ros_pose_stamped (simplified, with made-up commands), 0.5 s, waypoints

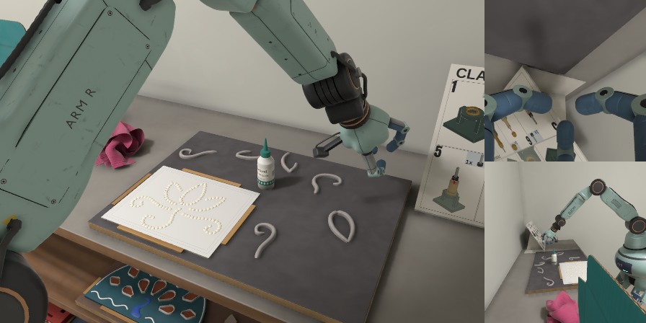R 542 -402 117, 45 -44 -78, 86 -1 50, 25, tips 0 -23 133, 17 10 133, -17 10 133. Base. Camera -212 -310 575, 81 21 -54, 23 -97 -4
pose: {position: {x: 0.5424, y: -0.4024, z: 0.1169}, orientation: {x: 0.710, y: 0.621, z: 0.026, w: 0.331}}
gripper: {position: 0.0253}
thumb: {thumb_x: 0.0000, thumb_y: -0.0228, thumb_z: 0.1326}
index: {index_x: 0.0170, index_y: 0.0100, index_z: 0.1326}
middle: {middle_x: -0.0167, middle_y: 0.0098, middle_z: 0.1326}
base: {forward: 0.0000, left: 0.0000, turn_left: 0.000}

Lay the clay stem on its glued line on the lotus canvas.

pose: {position: {x: 0.5385, y: -0.3887, z: 0.0973}, orientation: {x: 0.856, y: 0.455, z: 0.032, w: 0.244}}
gripper: {position: 0.0219}
thumb: {thumb_x: 0.0000, thumb_y: -0.0191, thumb_z: 0.1326}
index: {index_x: 0.0163, index_y: 0.0096, index_z: 0.1323}
middle: {middle_x: -0.0165, middle_y: 0.0094, middle_z: 0.1323}
base: {forward: -0.0001, left: -0.0001, turn_left: 0.000}
